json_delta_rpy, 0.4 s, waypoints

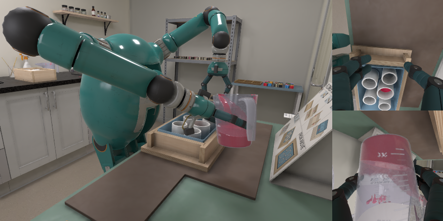R 534 -206 1020, 68 60 -42, -71 68 -18, 97, tips 0 -57 145, 12 56 147, -12 57 147. L 390 120 1023, 0 0 -100, 100 1 0, 65, tips 0 42 145, 12 -40 146, -12 -41 147. Base. Camera 631 -789 1214, -46 84 -28, 88 48 3

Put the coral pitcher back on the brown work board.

{"right": {"position": {"x": 12.9, "y": -44.3, "z": 2.2}, "rotation": {"roll": 2.3, "pitch": 0.7, "yaw": -17.2}, "grip": 0.65, "thumb": {"thumb_x": 0.0, "thumb_y": 37.9, "thumb_z": -3.7}, "index": {"index_x": 0.0, "index_y": -33.5, "index_z": -2.3}, "middle": {"middle_x": 0.0, "middle_y": -34.0, "middle_z": -2.0}}, "left": {"position": {"x": -0.9, "y": 40.7, "z": 6.6}, "rotation": {"roll": 0.3, "pitch": 0.1, "yaw": 0.0}, "thumb": {"thumb_x": 0.0, "thumb_y": 0.3, "thumb_z": 0.0}, "index": {"index_x": 0.0, "index_y": -0.4, "index_z": 0.0}, "middle": {"middle_x": 0.0, "middle_y": -0.5, "middle_z": 0.0}}}
